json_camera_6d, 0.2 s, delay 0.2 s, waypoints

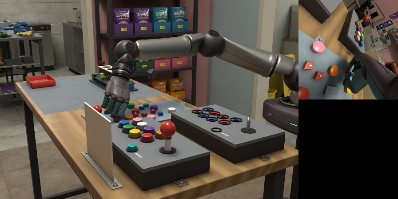R -111 68 1050, -36 92 18, 21 27 -94, 4, tips 18 32 106, 19 59 107, 6 44 72, -10 40 64, -21 39 58. Camera 363, -1 -96 -28
{"arm": {"position": [-0.111, 0.068, 1.050], "rotation": [0.910, 0.297, 0.289, 0.212, 0.267, -0.940], "gripper": 0.004, "thumb": [0.018, 0.032, 0.106], "index": [0.019, 0.059, 0.107], "middle": [0.006, 0.044, 0.072], "ring": [-0.010, 0.040, 0.064], "little": [-0.021, 0.039, 0.058]}}

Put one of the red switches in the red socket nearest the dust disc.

{"arm": {"position": [-0.035, 0.034, 1.011], "rotation": [0.911, 0.300, 0.285, 0.207, 0.266, -0.941], "gripper": 0.000, "thumb": [0.018, 0.035, 0.105], "index": [0.019, 0.057, 0.107], "middle": [0.006, 0.044, 0.068], "ring": [-0.010, 0.040, 0.060], "little": [-0.021, 0.040, 0.055]}}
